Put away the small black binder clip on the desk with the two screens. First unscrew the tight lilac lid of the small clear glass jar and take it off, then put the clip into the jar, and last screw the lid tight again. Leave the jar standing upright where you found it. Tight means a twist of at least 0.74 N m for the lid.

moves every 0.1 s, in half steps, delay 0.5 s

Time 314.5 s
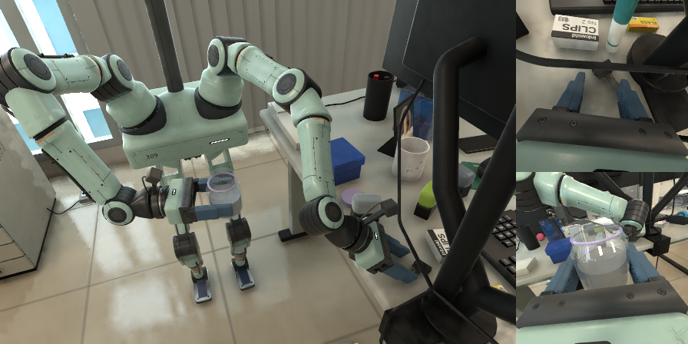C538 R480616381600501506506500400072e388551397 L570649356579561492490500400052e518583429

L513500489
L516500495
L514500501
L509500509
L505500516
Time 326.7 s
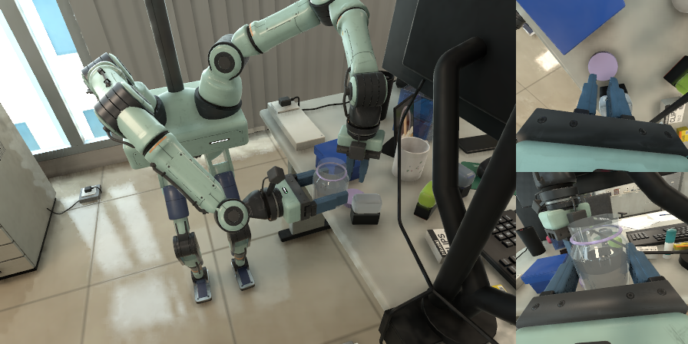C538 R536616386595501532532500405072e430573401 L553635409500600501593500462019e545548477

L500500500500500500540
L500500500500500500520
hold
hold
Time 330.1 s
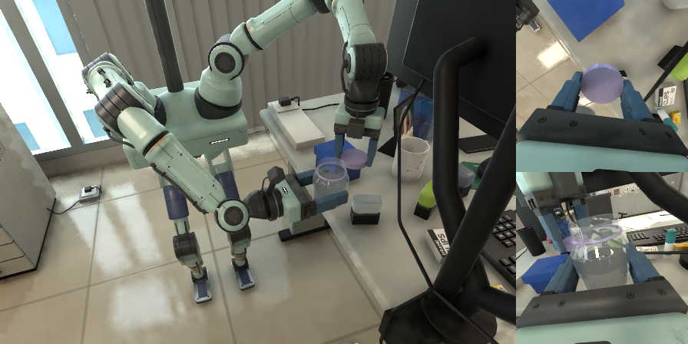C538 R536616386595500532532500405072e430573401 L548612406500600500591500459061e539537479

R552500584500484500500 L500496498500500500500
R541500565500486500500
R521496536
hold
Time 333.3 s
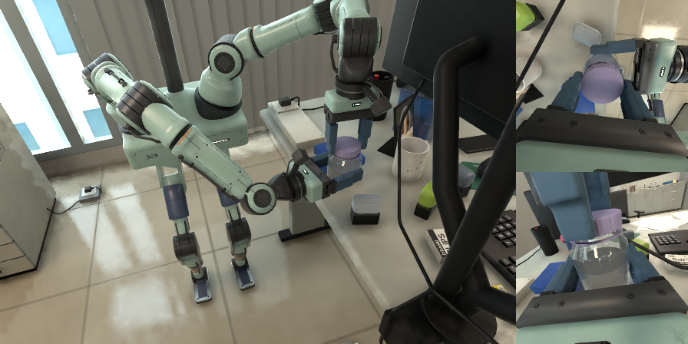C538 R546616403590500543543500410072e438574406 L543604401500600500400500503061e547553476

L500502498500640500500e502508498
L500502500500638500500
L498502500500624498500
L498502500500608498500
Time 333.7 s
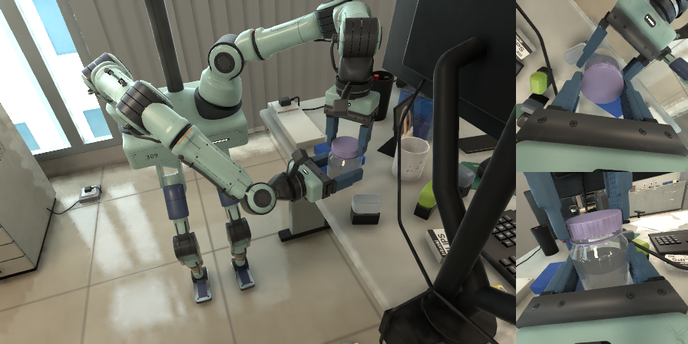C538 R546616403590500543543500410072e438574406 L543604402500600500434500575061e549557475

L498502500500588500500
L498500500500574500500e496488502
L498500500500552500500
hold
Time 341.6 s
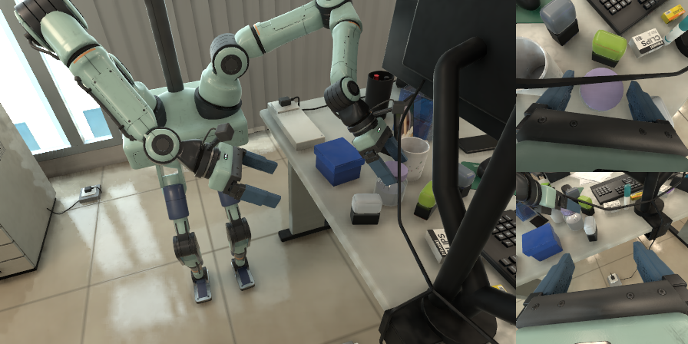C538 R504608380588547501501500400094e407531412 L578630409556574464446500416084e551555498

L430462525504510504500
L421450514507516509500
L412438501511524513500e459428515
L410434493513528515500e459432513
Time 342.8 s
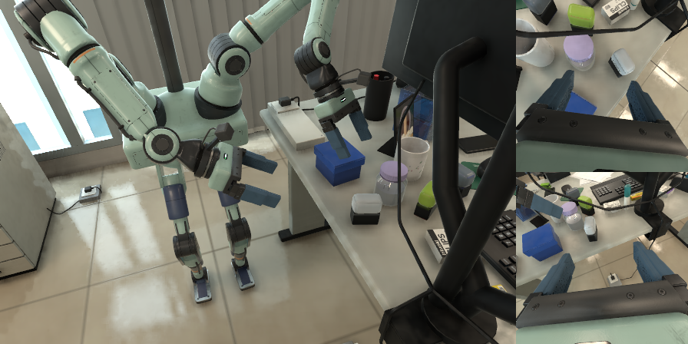C538 R504608379588547501502500400094e407531412 L551613414540583460430500429084e540536505

hold
hold
hold
hold
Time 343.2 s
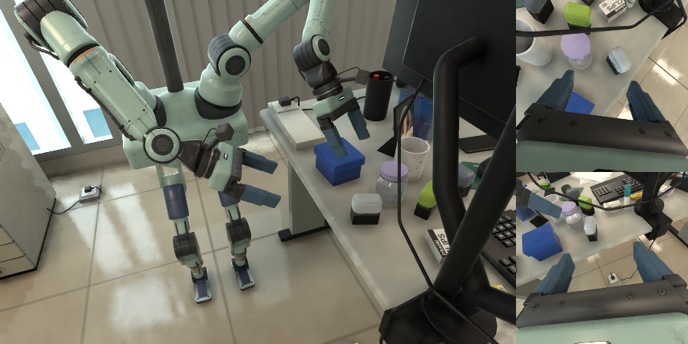C538 R504608380588547501501500400094e407531412 L551612413540583460429500429084e540536505

hold
hold
hold
hold
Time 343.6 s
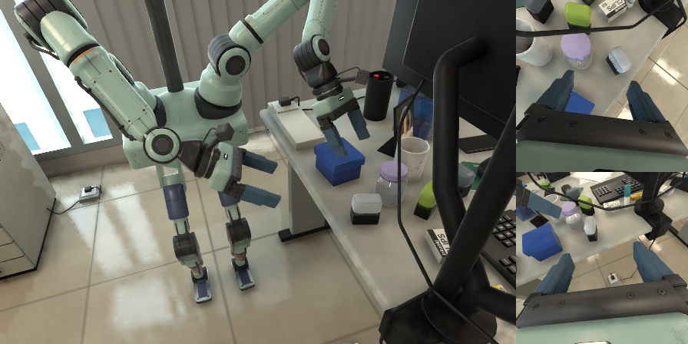C538 R504608380588547501501500400094e407531412 L551612413540583460429500429084e540536505

done
